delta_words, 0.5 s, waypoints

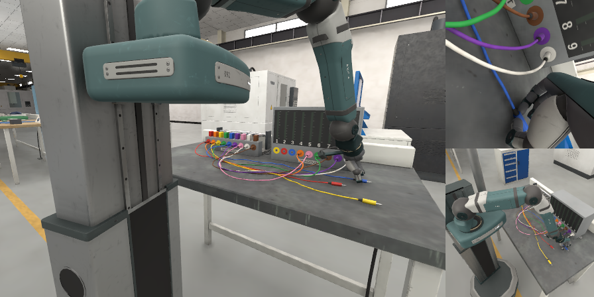R 487 262 691, 34 92 -21, 54 0 84, 2, tips 17 34 106, 19 58 107, 7 44 74. Base. Camera 260, 0 20 98, 100 0 0

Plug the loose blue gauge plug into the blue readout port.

R left 1 up 3 near 2 tipaway 0 close 2t501509495i502490495m500500495
